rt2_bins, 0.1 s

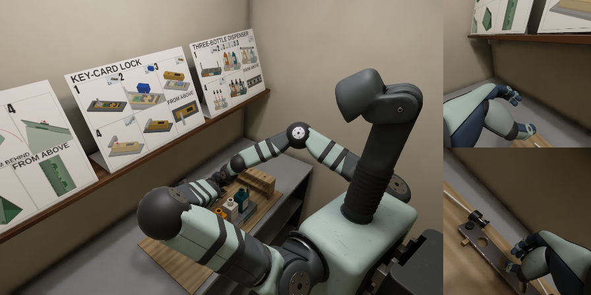R 582 101 80, 0 13 -99, 97 25 3, 16, tips 14 28 102, 17 54 104, 3 59 104, -10 59 102. L 493 340 228, 75 -16 -64, -20 -98 0, 47, tips 13 -9 104, 20 -69 105, 5 -69 105, -8 -34 55. Base. Camera -100 490 866, 68 -48 -56, -58 -82 -1

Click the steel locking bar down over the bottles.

0 122 126 137 128 128 128 209 126 112 133 128 137 130 128 133 130 128 128 128 128 128 128 128 128 128 105 128 128 128 128 128 128 128 128 128 128 128 128 128 128 128
